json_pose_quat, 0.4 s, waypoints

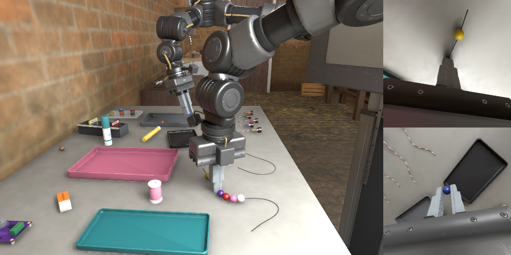R 465 -372 83, -19 24 -95, 80 60 -1, 15. L 559 9 14, -1 -6 -100, -100 3 0, 0. Base. Camera 808 463 331, -37 -87 -33, -92 40 -2
{"right": {"position": [0.465, -0.372, 0.083], "rotation": [0.139, -0.445, -0.882, -0.066], "gripper": 0.015}, "left": {"position": [0.559, 0.009, 0.014], "rotation": [0.022, 0.695, -0.719, 0.019], "gripper": 0.000}, "base": [0.000, 0.000, 0.000]}

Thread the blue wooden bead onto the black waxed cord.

{"right": {"position": [0.498, -0.257, 0.083], "rotation": [0.137, -0.562, -0.804, -0.135], "gripper": 0.010}}
